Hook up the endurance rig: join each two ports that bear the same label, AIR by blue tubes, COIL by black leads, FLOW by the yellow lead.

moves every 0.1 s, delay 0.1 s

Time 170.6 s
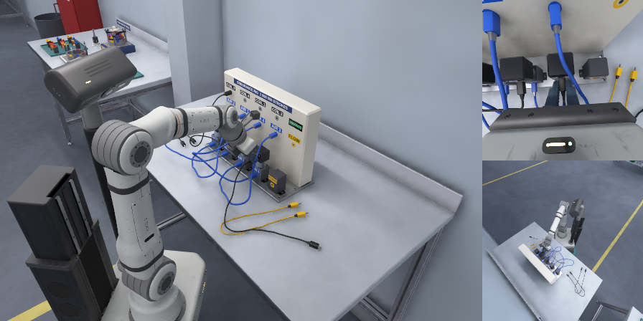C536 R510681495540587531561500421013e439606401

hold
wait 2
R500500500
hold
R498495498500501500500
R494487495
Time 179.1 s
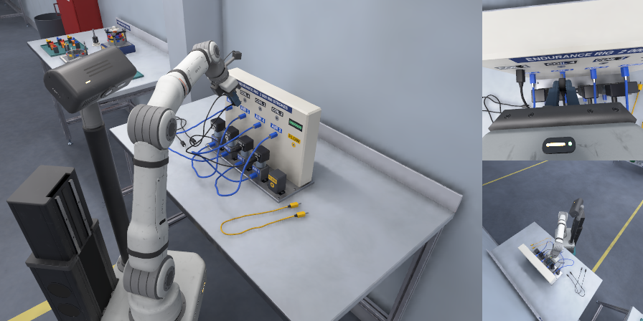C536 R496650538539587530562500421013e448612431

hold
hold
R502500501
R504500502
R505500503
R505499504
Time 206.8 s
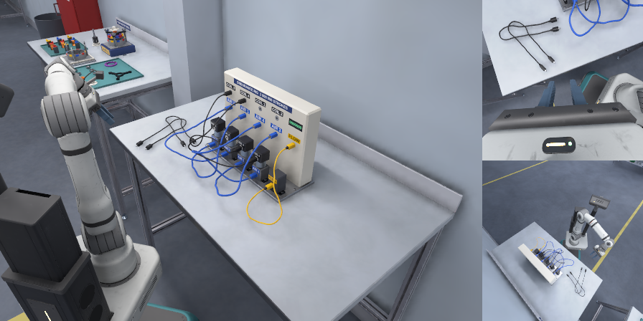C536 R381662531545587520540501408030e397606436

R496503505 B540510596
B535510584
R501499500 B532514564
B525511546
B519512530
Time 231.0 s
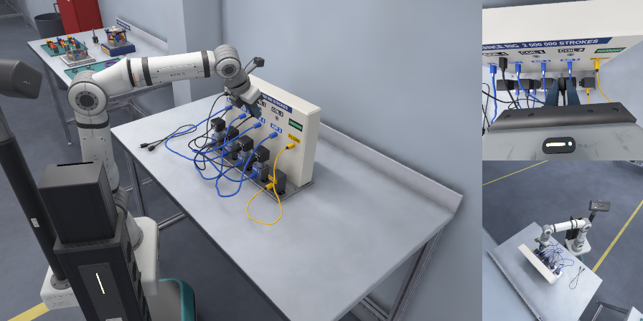C536 R516644503538587531563500422015e404606467

R514512504
R507506502
R504502502
hold
R501500501
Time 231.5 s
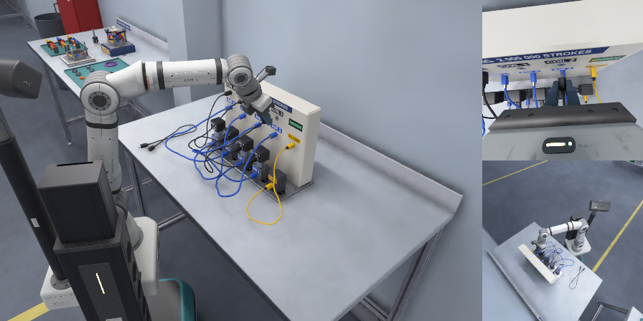C536 R522649504540586531561500421015e408607468

hold
hold
R503501502
R506501504
R509502507
R510501508
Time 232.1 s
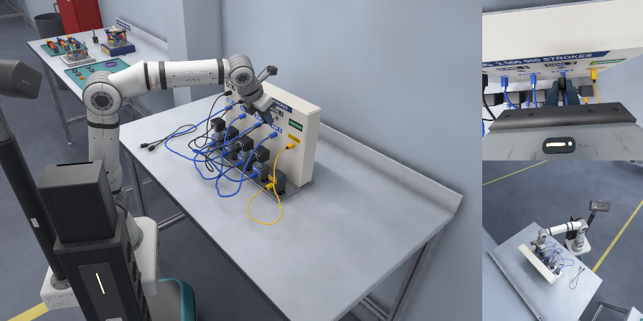C536 R523649505540586531561500421015e409607468

R510500508
R510499508
R510500508
R512500509
R510500508
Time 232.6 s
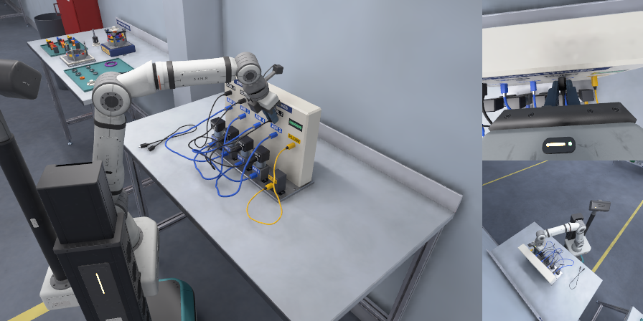C536 R527650508538587530561500421015e415608470

R512500509
hold
R511500509
R507500505
R502500502
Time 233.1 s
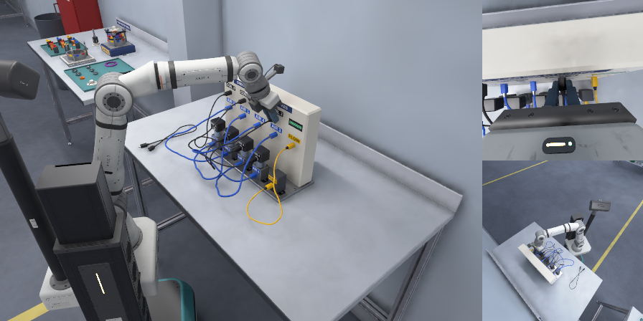C536 R527650508537588529561500421015e416609470

R500500500
R499500499
hold
hold
R499499499500500500515
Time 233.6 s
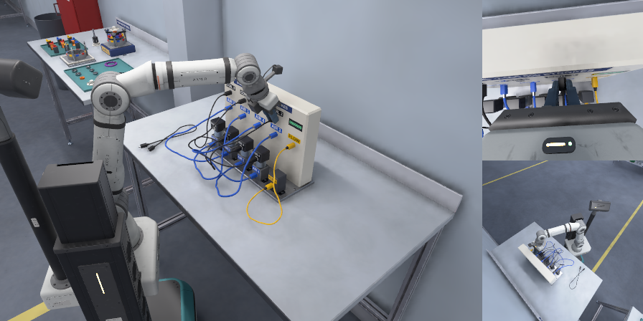C536 R527650508540586531561500421015e413608470

hold
hold
hold
hold
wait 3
R497495499500499500500
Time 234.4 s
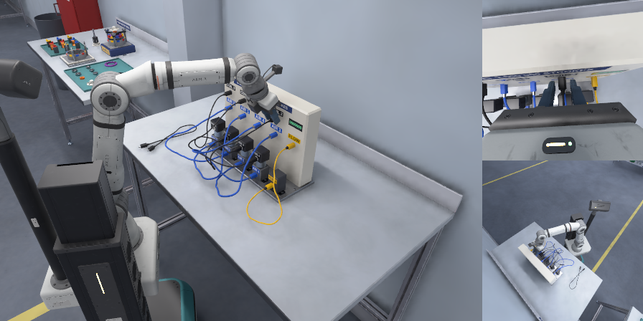C536 R527649508540586531561500421030e413608470

R493487496500498500500
R487478494500495500500
R480473494500491500500
R471476501500485500500
R463487511500479500500
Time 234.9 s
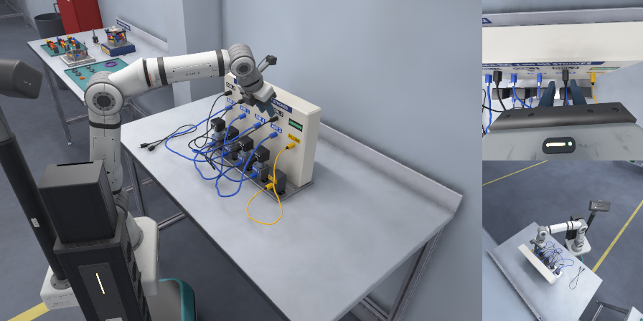C536 R520640506537586535569500427030e410607468

R457497519500475500500
R453503523500472501500
R450504523500469501500
R451506523500468501500
R451508523500469500500
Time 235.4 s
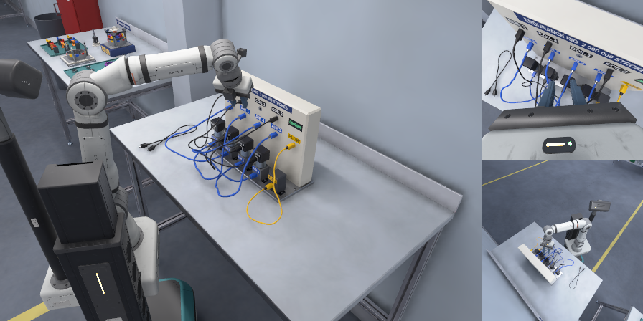C536 R494640517513586549596500474030e397606466

R451509523500469500500
R451511522500468501500
R453513521500468501500
R454515520500469501500
R454516520500469500500
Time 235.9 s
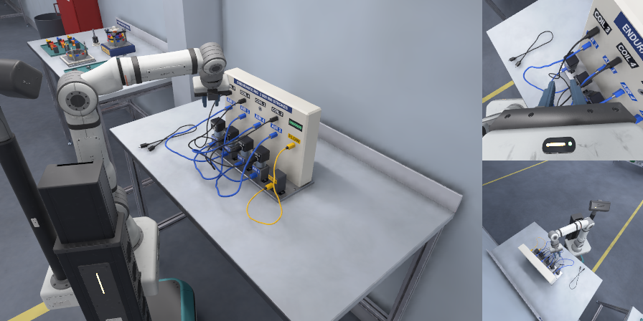C536 R469646528486587548596500529030e392606465

R454517519500469500500
R455519518500468501500
R457520518500468501500
R459522518500469500500
R458523517500469500500
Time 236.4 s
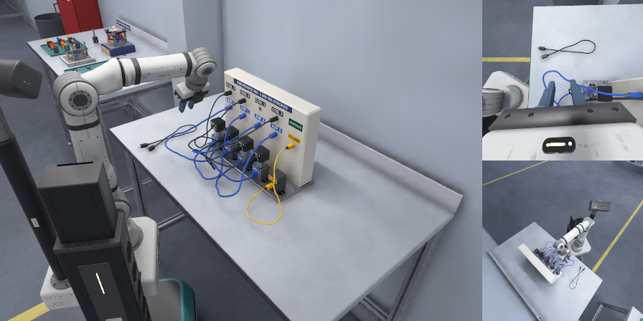C536 R446656538462587532565500576030e392606465

R459524516500469501500
R461526516500469501500
R462528516500469500500
R462528516500469500500
R463529516500470500500
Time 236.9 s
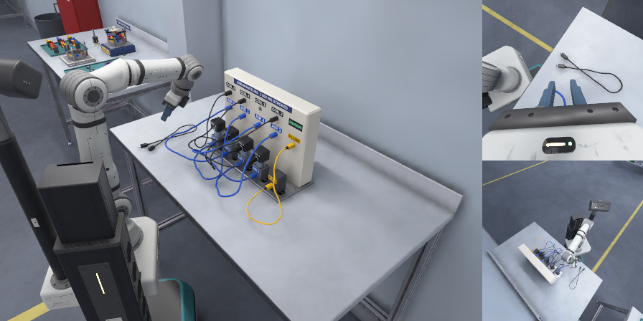C536 R427669546451587509519500598030e396606469

R465530516500470500500
R467531515500470500500
R471529513500473501500
R476524511500478501500
R481519508501483500500
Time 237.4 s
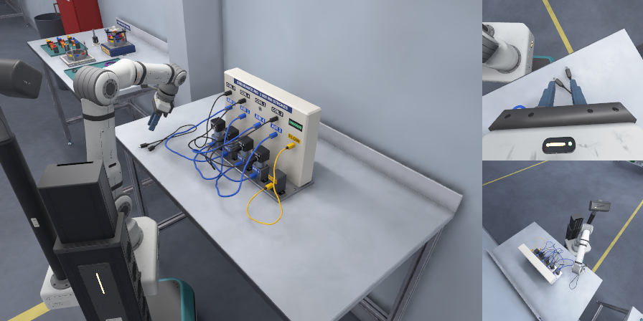C536 R410684553453587483467501594030e400607481

R484517508501485500500
R487513505500489500500
R493508503500494500500
hold
R500500499
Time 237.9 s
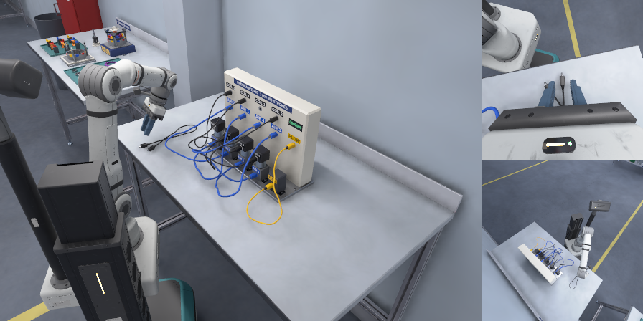C536 R403691556457587474449500586030e400609488

hold
hold
hold
R499510499500501500500
R497520497
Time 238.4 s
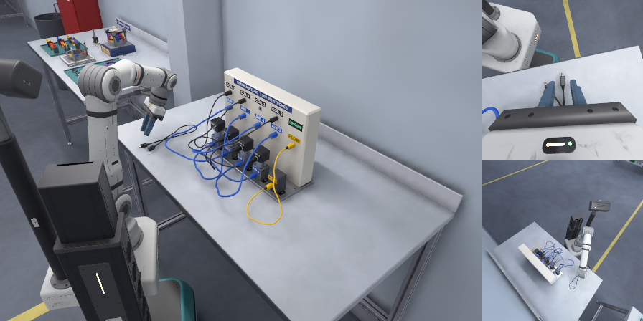C536 R403691556457587475449500586030e400609488

R496524496500501501500
R496521497500501500500
R497517498500501500500
R498514498
R498511499
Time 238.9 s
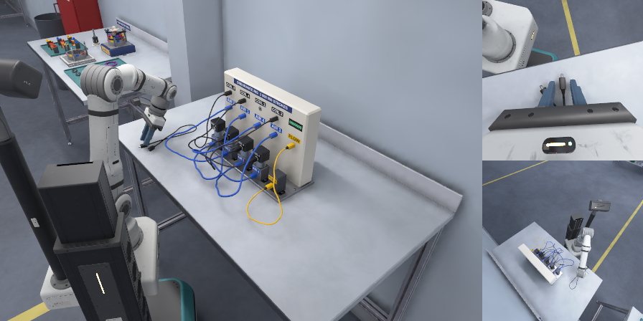C536 R401703554456586475451500587030e401609490

R498510499
hold
R500502500
R500501500500500500471
hold
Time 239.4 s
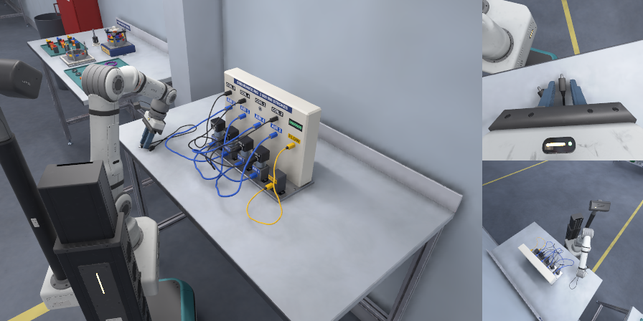C536 R401705554456586475451500587030e401609491

hold
hold
hold
hold
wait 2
R500491500500503500500
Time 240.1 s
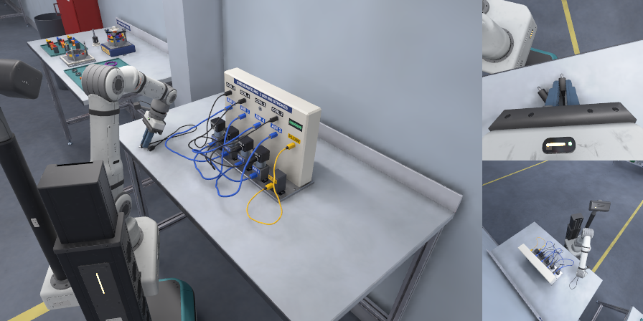C536 R401705554456586475451500587013e401610491

R500481501500506500500
R504469506500511500500
R509465512500516500500
R517469520500520500500
R523477526500523500500
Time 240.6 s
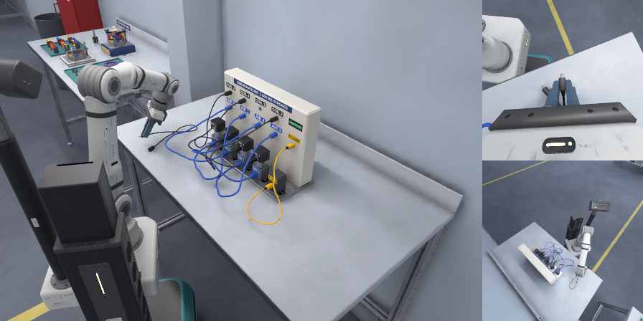C536 R403693557452586484468500595013e400608486

R527482529500525500500
R527483528500526500500
R526482524500527500500
R526483522500527500500
R526483518500526499500
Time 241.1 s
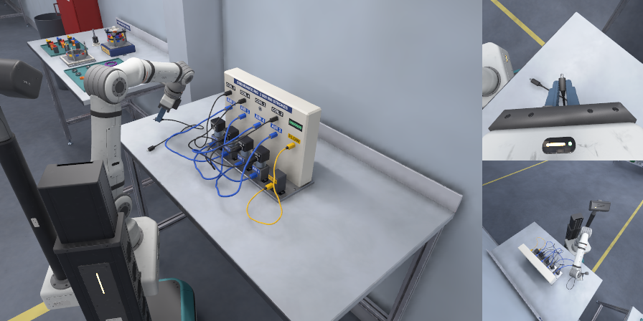C536 R418682572450586509518500598013e404609487

R525484515500526499500
R524484512500527500500
R523484509500527500500
R522485505500527500500
R522485502500526499500
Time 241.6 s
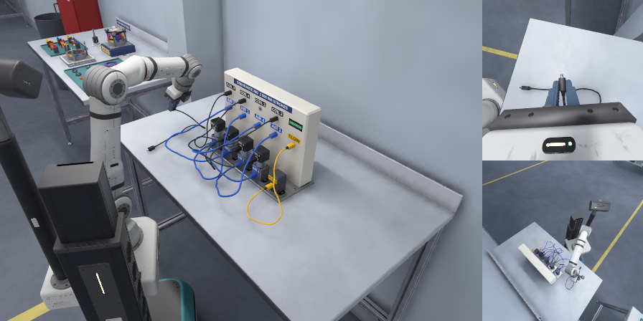C536 R430675578459587528558501581013e405608484

R521486498500526499500
R520486495500527499500
R519486492500527500500
R518487488500527500500
R518488485500526500500
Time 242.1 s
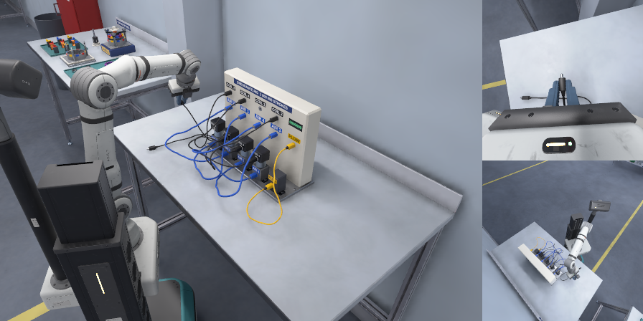C536 R442667575479587546591501540013e399606474

R516488482500526499500
R516488479500527499500
R514489476500527500500
R513489472499527500500
R513490470499527500500
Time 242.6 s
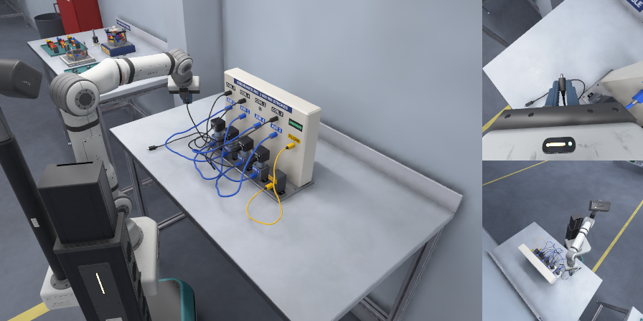C536 R449661563503587550600500493013e389606461

R513492469500527500500
R513495468500526500500
R514500467499526500500
R515506468499527500500
R516518470499527500500
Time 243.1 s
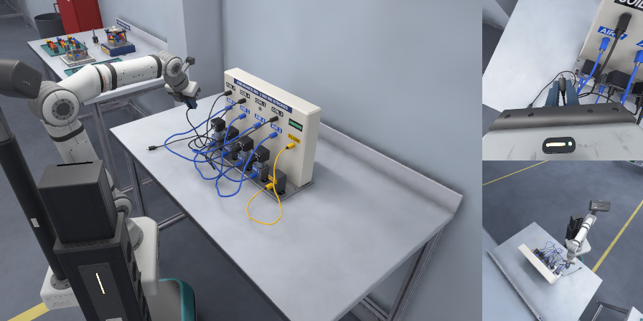C536 R456659548523587544588501452013e382607453

R517529475499525500500
R517537484500520499500
R516539493500515499500
R513534502500510500500
R512525507500507500500
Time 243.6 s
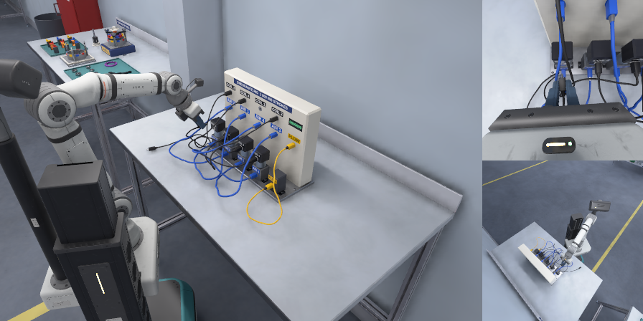C536 R465677540538587532564500423013e381607453

R508515507500504500500
R505508505
hold
R502501502
R501500501
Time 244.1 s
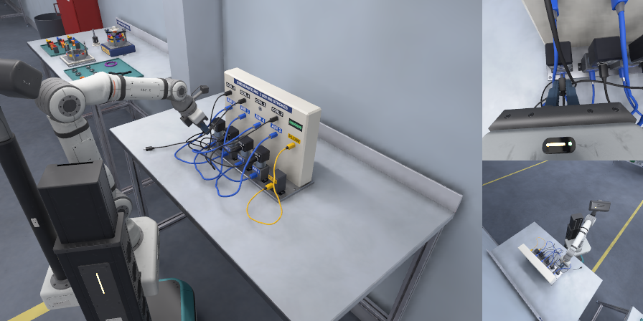C536 R468681542539587531561500421013e385606456

hold
hold
hold
R502500502
R503499504
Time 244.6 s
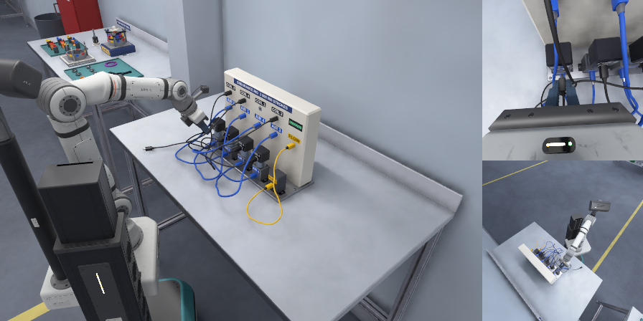C536 R468681542539587531561500421013e385606457

R505499505
R505499504
R505500504
R504500503
hold
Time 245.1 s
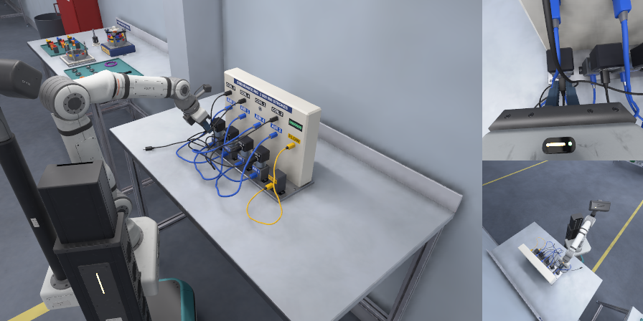C536 R470681544539587530561500421013e387606459

hold
R504499503
R507499505
R509499507
R511500508
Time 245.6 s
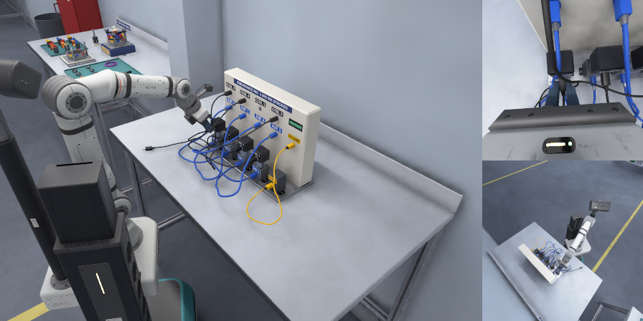C536 R471681545538587530561500421013e389606461

R511500508
R512500509
hold
hold
R507500505
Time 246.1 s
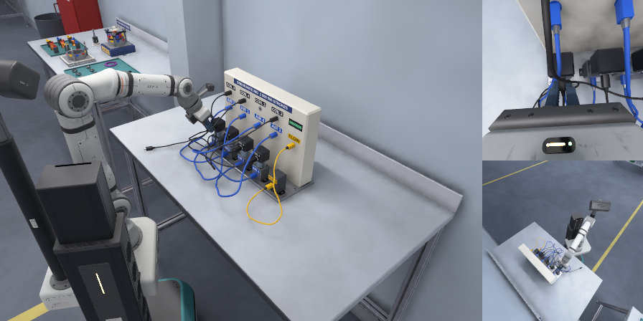C536 R471681545537588529562500421013e390606462

R502500502
R500500500
R499499499
hold
hold
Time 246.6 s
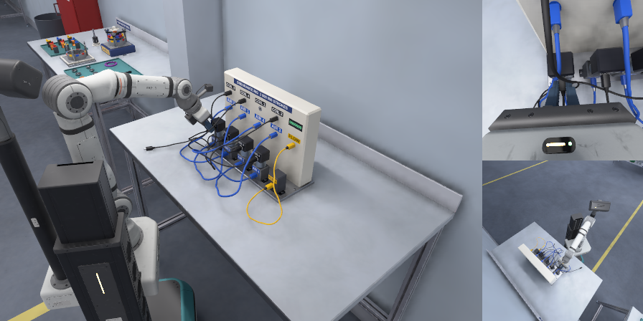C536 R471681545539587531561500421013e388606460

R499499499499500500516
hold
hold
R500498500
R496491498500498500500
R492482495500496500500
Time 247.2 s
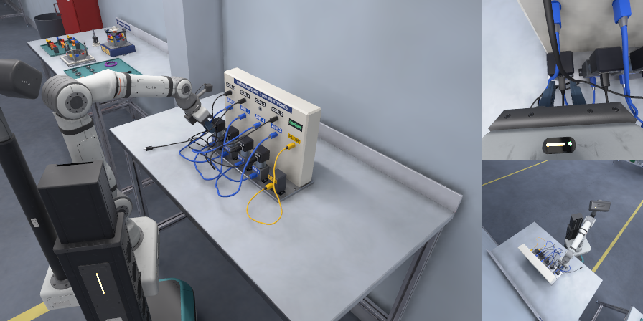C536 R471681545539587530561500421029e388606460

R488472491500494500500
R484465491500492500500
R479464497500487500500
R475468505500481500500
R473477514500475500500
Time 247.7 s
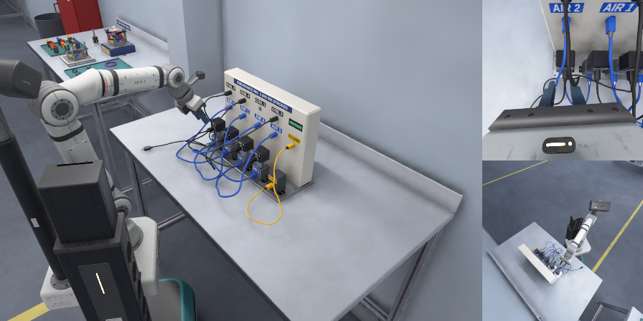C536 R462665542534587536574499433029e380607451

R470486518500471500500
R469493520500469501500
R470497520500469501500
R471500519501469501500
R471502517501469500500
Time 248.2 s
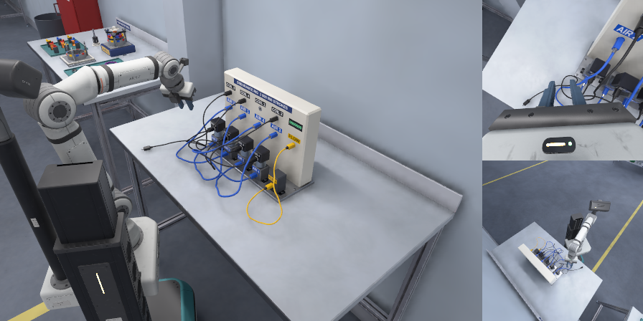C536 R448659551513587547596500473029e381607451

R473504514500469500500
R474506512500469501500
R475508510500469501500
R476509507500469500500
R478511505500469500500
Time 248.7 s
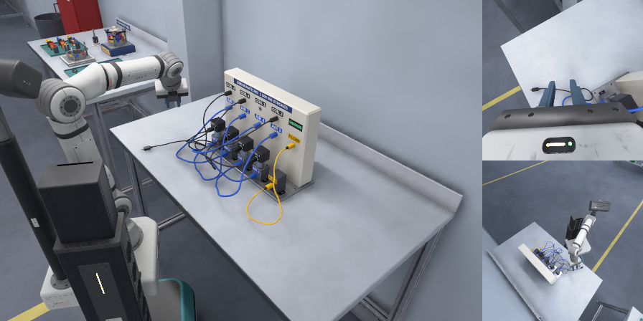C536 R433662558483587547594500534029e387606458

R479513503500469501500
R480515501500469501500
R481516498500469500500
R482517496500470500500
R484519495500470501500
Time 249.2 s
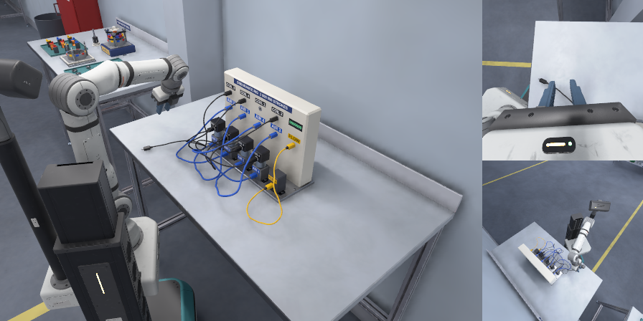C536 R422670559461587530562500579029e393606466

R485521493500469501500
R486522491500469500500
R488523489500470500500
R489524488500471500500
R492523489500473501500
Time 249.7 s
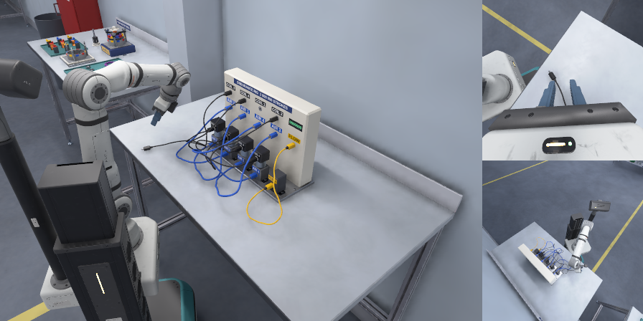C536 R415680555451587508517500599029e397606473

R493520489500477501500
R495517491500481500500
R496514492500485500500
R497509495500492500500
R498504498
